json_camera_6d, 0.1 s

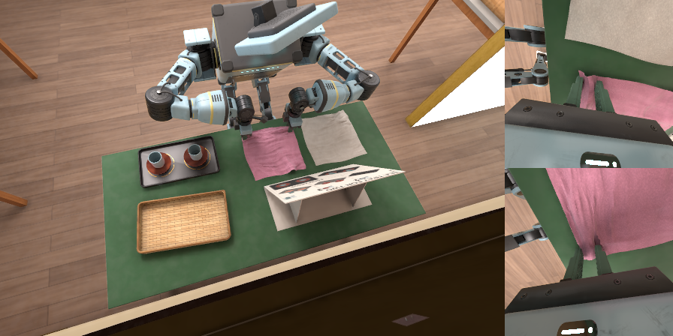R -39 -154 1145, -4 41 91, 21 90 -39, 22. L 178 -194 1173, -4 40 91, 20 90 -39, 23. Base. Camera 999, 4 -40 -91
{"right": {"position": [-0.039, -0.154, 1.145], "rotation": [0.977, -0.174, 0.121, 0.208, 0.897, -0.391], "gripper": 0.022}, "left": {"position": [0.178, -0.194, 1.173], "rotation": [0.978, -0.169, 0.122, 0.203, 0.899, -0.388], "gripper": 0.023}, "base": [0.000, 0.000, 0.000]}

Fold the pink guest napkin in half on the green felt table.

{"right": {"position": [-0.038, -0.147, 1.146], "rotation": [0.977, -0.175, 0.123, 0.210, 0.897, -0.390], "gripper": 0.018}, "left": {"position": [0.179, -0.189, 1.174], "rotation": [0.979, -0.167, 0.121, 0.201, 0.900, -0.387], "gripper": 0.019}, "base": [0.000, 0.000, 0.000]}
